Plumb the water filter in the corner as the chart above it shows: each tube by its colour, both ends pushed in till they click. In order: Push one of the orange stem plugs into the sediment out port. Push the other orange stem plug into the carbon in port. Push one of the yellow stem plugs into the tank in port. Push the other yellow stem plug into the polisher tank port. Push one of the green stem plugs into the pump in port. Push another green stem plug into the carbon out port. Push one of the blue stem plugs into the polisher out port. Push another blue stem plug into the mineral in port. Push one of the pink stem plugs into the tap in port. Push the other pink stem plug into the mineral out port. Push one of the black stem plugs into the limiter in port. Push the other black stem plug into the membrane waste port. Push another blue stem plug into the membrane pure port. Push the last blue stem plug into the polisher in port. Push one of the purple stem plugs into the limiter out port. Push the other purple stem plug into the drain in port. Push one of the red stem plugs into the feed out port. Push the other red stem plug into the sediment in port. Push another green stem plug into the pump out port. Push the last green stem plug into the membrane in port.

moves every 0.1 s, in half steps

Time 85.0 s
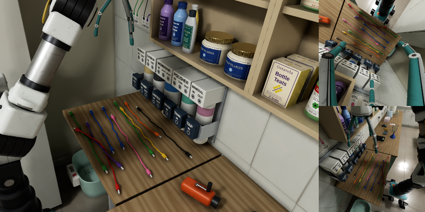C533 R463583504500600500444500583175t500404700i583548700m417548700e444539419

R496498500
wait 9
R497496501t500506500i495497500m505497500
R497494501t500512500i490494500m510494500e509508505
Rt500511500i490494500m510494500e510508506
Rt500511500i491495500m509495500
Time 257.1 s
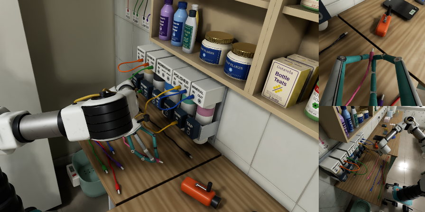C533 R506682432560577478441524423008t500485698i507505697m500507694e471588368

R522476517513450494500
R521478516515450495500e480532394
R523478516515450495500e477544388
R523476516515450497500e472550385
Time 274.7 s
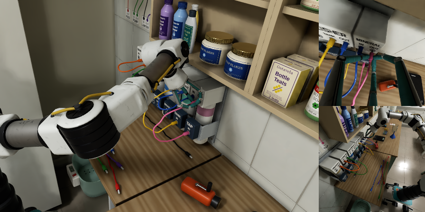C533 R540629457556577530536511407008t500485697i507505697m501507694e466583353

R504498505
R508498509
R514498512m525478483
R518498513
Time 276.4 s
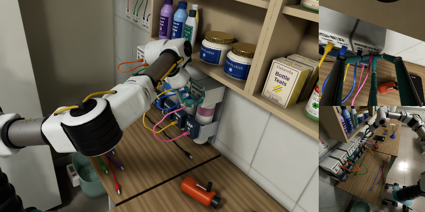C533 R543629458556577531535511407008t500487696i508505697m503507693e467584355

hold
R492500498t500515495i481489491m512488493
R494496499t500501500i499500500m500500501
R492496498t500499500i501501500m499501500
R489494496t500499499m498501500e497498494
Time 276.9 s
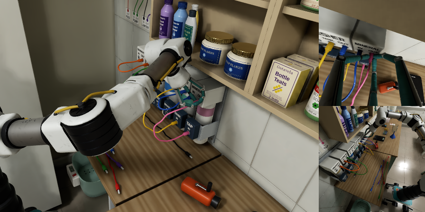C533 R543629458556577530536511407012t500484697i511505698m502508694e467583355

R477482487t500499499i500501499m498501500e491492483
R461466475t500498499i501502499m498501500
R432460458t500499500
R408460443503502499500t500497502i504503501m490502503
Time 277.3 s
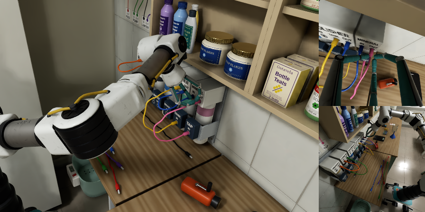C533 R536625454556577530536511407015t500482696i512507697m500509694e464582351

R390466430504502500500t500497503i505503502m486502504
R381470422504504500500i505503502m487501504
R374478423504504500500t500499501m492500502e459526407
R370488432504504500500m495500502e459528414
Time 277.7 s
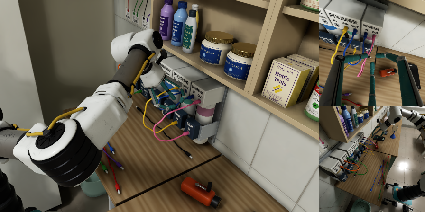C533 R518620442557576532534513407027t500479699i518510699m484510699e459585337

R373516459506504501500e469528434
R380548488506504501500t500499500i501500500
R394580520506504501500m499500500
R407598541507506500500
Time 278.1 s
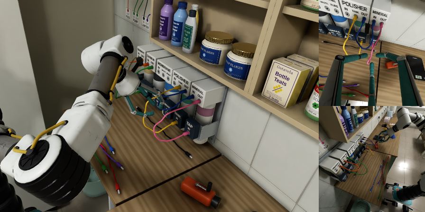C533 R500628440558574533532517407030t500478699i518510699m482511700e455588329

R416608553507506500500
R418610559507504500500e525490545
R419612560507504500500
R419610560509504501500
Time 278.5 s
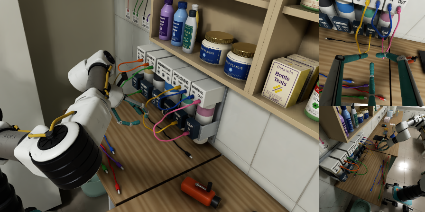C533 R488646450560572535529520407030t500478699i518510699m482511700e459586336

R420610558509504501500
R420612558509504501500e544496608
R420612558509504501500e544500627
R424612560509504501500e544510641
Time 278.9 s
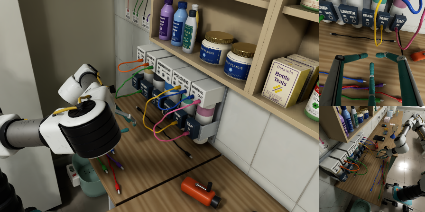C533 R476663459561571536527525407030t500478699i518510699m482511700e466584354

R438610568509504501500
R462604578510504499500
R509582584510504499500
R554558587510504499500e519546559
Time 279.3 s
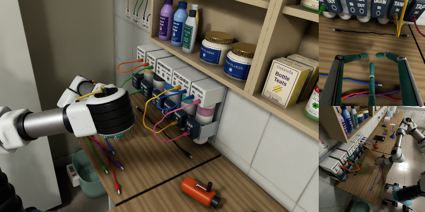C533 R473679471562569538525529408030t500478699i518510699m482511700e473589377

R590534584510504499500e511534529
R603522578509504501500e508528514
R581512556e505518503
hold
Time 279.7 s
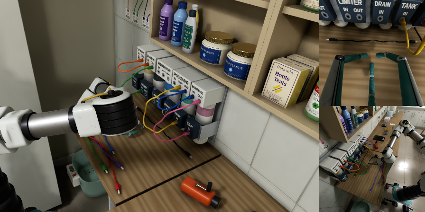C533 R487683483563567539522533408030t500478699i518510699m482511700e474593382

R516498512
hold
hold
hold
R533502526503500499500
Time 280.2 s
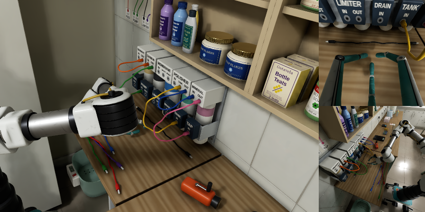C533 R489683484563567540522533408030t500478699i518510699m482511700e475594382

R570508552505502499500
R597512579e507522536
R601514593505504499500e503526555
R579514608505502499500e501526574
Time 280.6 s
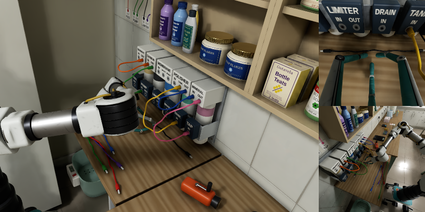C533 R501685493563566540521535409030t500478699i518510699m482511700e475597387

R549514616507502500500e496530590
R520516609e493530593
R503514592e491526580
R490514557
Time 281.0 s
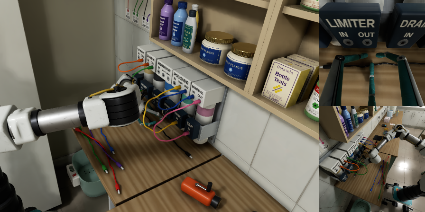C533 R508688510564565541520537410030t500478699i518510699m482511700e474600401

R483516522
R467516490501500498500
R450510467
R434504450
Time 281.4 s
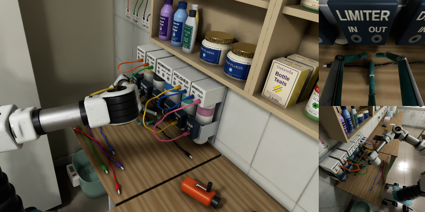C533 R504690512564564542521538410027t500478699i518510699m485509698e474602403

R429500443m495503501e504494472
R428500440e504490472
R428500440m493504502e502492476
R428500440e503492474
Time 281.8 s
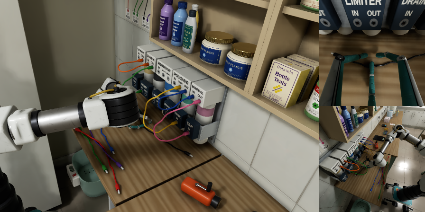C533 R493690503564564542521538410026t500478699i518510699m486508698e475601399

R428498440m491505503e502494476
R428500440m491506503e504494477
R428500440m491506502e502500480
R430500441m490506502e502500485
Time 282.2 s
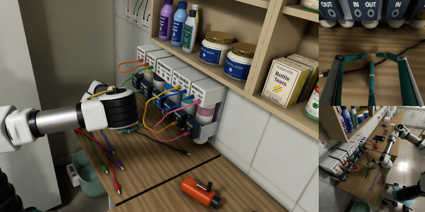C533 R483690494564564542521538410027t500478699i518510699m485508699e475599396

R432494445e500500488
R448484458m489507503e501490487
R468474475m489507503e499484486
R484472488
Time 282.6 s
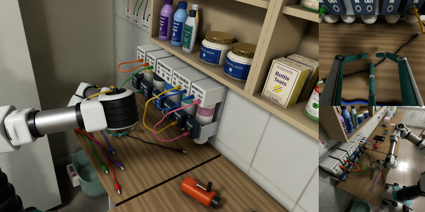C533 R474688486564564542521538410032t500478699i518510699m479512700e475598394

R493478496
R496486500m502498499
R497492501m507496498
Rm507496498
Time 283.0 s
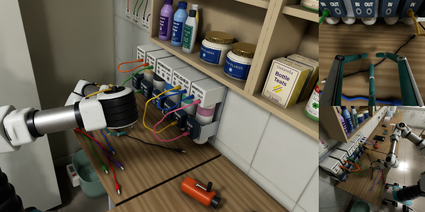C533 R474686486564564542521538410034t500478699i518510699m477513700e475597393

hold
Rm502499500
hold
hold
R492498502497494501500
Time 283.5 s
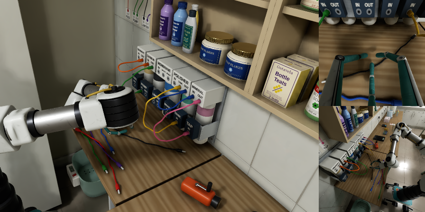C533 R474686486564564542521538410030t500478699i518510699m481511700e475596393

R485496505492486502500
R480496507485476503500
R475494507480468502500
R474494508477462503500
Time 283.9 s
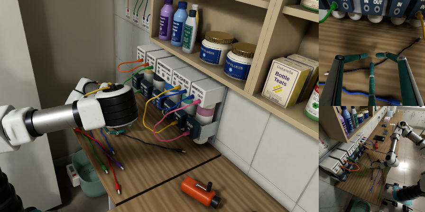C533 R470686487558569544532531410030t500478699i518510699m481511700e474594392

R474494508477458503500e494470466
R476494509479456504500e492470465
R476496509479454504500
R477496508479454504500
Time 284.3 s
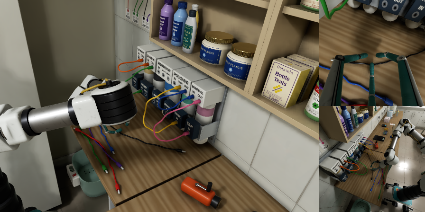C533 R466686488545575548552521417030t500478699i518510699m481511700e473589387

R480496507482454503500
R480494507485454503500
R480496507485452503500e495484465
R479494509487452502500e494484471
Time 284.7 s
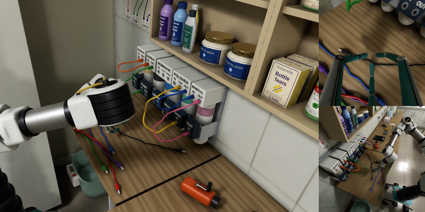C533 R462686490532580550571515431030t500478699i518510699m481511700e472586382

R482496508487452502500
R482494508490452501500
R482496508490450501500
R482498508492450502500
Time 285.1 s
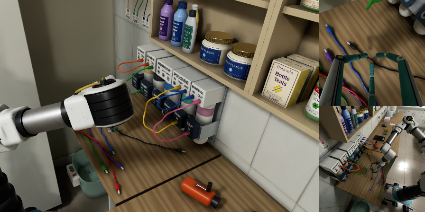C533 R459686491518584552586512451030t500478699i518510699m481511700e471584379

R482496508495450501500
R482496508496450502500
R482496508497450501500
R483498509499450502500
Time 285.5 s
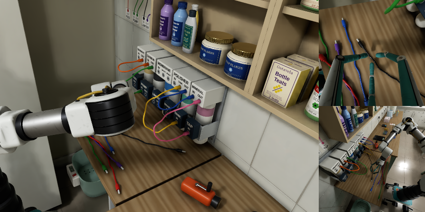C533 R456686492503585552596511475030t500478699i518510699m481511700e473588375

R482498511502450501500
R481498510502450501500e514558480
R482498508503450502500e512554484
R479498509504450500500
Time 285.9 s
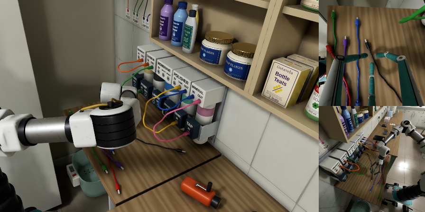C533 R452686493488585551599512502030t500478699i518510699m481511700e475596373

R479498509506450501500
R478498510508450502500
R480500511510450503500
R483500513512450503500
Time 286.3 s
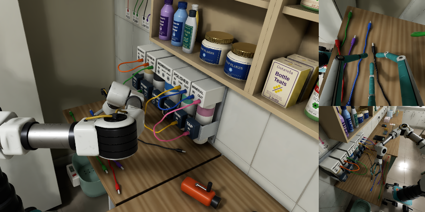C533 R448686495474583549595513529030t500478699i518510699m481511700e476604373

R484500516512452503500
R486500520512454503500
R489500524512456503500
R494500531511466502500
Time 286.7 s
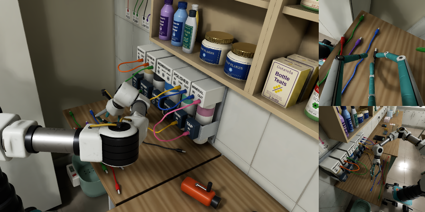C533 R446686498460579546584511552030t500478699i518510699m481511700e477613375

R498498536508478502500
R498498531
R500498521
R498498511
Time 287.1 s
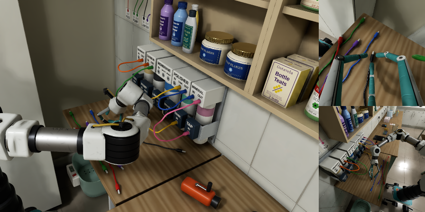C533 R446686502456578545580511558030t500478699i518510699m481511700e478617380

R497498505501500498500
R496498502e501496503
hold
hold
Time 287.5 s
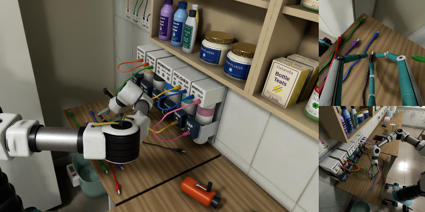C533 R446686502457578546580510559030t500478699i518510699m481511700e478616381

hold
hold
R498512508500498500500
R496528514500494500500
R497542521500492500500
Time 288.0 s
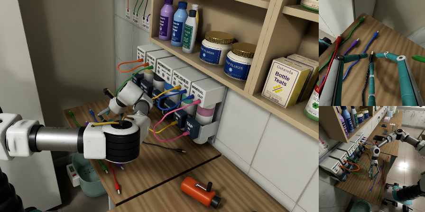C533 R446687503456578545580510559030t500478699i518510699m481511700e478617382

R497548521500492500500
R497546517
R497542510t500502501i498499500m502499500
R495534504500498500500t500503500i495498499m501499500
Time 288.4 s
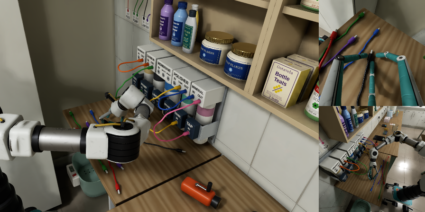C533 R446693506455578544578510562023t500479699i518510699m490507696e478621386

R495530504t500511497i485492495m507494498
Rt500524491i471483487m516487493
Rt500536484i462478478m525480485
R496516502t500533486i467482481m526480484
